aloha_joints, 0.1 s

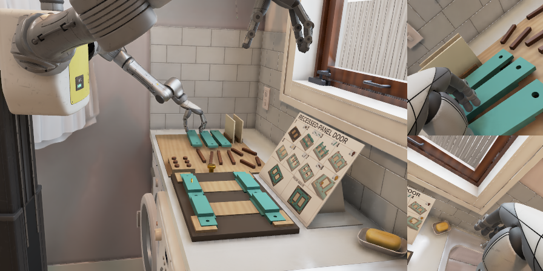R joints 78 74 -38 94 -104 95 -140, 626 -314 528, 0 0 -100, 99 -11 0, 104, tips 9 -10 133, 25 112 135, 7 113 135, -11 113 131. L joints -3 87 -36 100 42 -22 51, 497 625 69, 0 0 -100, -99 -11 0, 50, tips 13 -18 134, 24 -84 136, 6 -84 135, -11 -85 131. Torso joints 920. Base. Camera 423 -1147 560, 7 96 -28, 100 -6 5
[-0.045, 1.512, -0.623, 1.754, 0.736, -0.380, 0.886, 0.49, 0.013, -0.018, 0.134, 0.024, -0.084, 0.136, 0.006, -0.084, 0.135, -0.011, -0.085, 0.131, 1.370, 1.298, -0.660, 1.640, -1.823, 1.657, -2.450, 1.00, 0.009, -0.010, 0.133, 0.025, 0.112, 0.135, 0.007, 0.113, 0.135, -0.011, 0.113, 0.131, 0.920, 0.000, 0.000, 0.000]

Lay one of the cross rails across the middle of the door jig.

[-0.043, 1.490, -0.626, 1.740, 0.725, -0.381, 0.880, 0.48, 0.013, -0.017, 0.134, 0.024, -0.085, 0.136, 0.007, -0.084, 0.135, -0.011, -0.085, 0.131, 1.371, 1.297, -0.661, 1.639, -1.823, 1.658, -2.450, 1.00, 0.009, -0.010, 0.133, 0.025, 0.112, 0.135, 0.007, 0.113, 0.135, -0.011, 0.113, 0.131, 0.920, 0.000, 0.000, 0.000]
